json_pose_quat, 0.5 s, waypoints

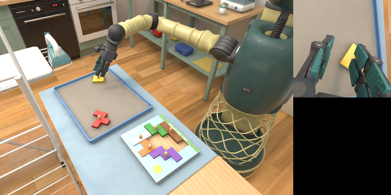R 683 -651 101, 45 -23 -86, -46 -89 0, 39. Base. Camera 1201 143 732, -56 -49 -67, -66 75 0
{"arm": {"position": [0.683, -0.651, 0.101], "rotation": [0.061, 0.937, -0.228, 0.256], "gripper": 0.039}, "base": [0.000, 0.000, 0.000]}

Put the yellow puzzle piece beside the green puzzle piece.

{"arm": {"position": [0.675, -0.708, 0.082], "rotation": [0.080, 0.922, -0.285, 0.249]}}
